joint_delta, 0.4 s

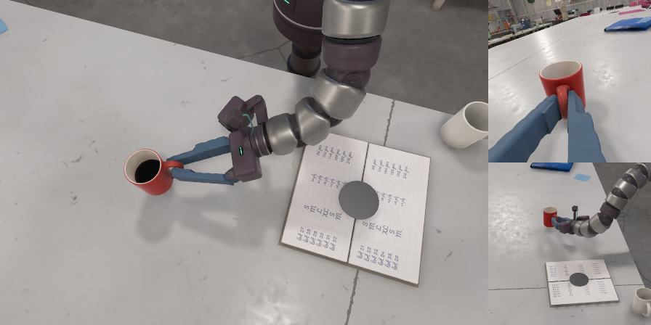R joints -33 27 -23 16 -73 25 -33, 627 384 983, 92 -30 -27, -31 -95 -1, 13. Torso joints 318. Camera 568 662 1573, -12 -34 -93, -89 45 -5

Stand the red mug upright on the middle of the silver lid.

R466473421538560473597494
